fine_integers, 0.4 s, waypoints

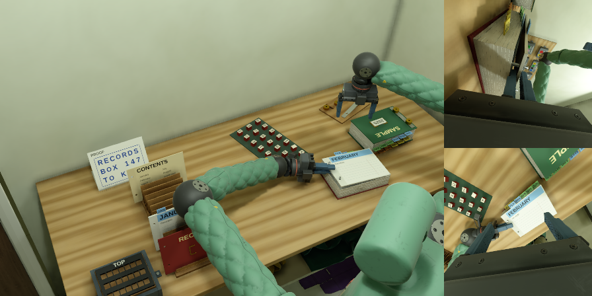R 550 -571 258, 0 0 -100, -75 -66 0, 102. L 529 -457 71, -69 -72 -5, -2 -6 100, 9. Base. Camera -101 680 1388, 52 -49 -70, -68 -73 -1
54965,-57100,25813,-28628,12850,11,10230,52932,-45722,7069,15467,-6003,-6050,919,0,0,0

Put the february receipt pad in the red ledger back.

55009,-57109,25825,-28626,12849,13,10230,54785,-41234,8141,15589,-6015,-6057,1519,40,6,0
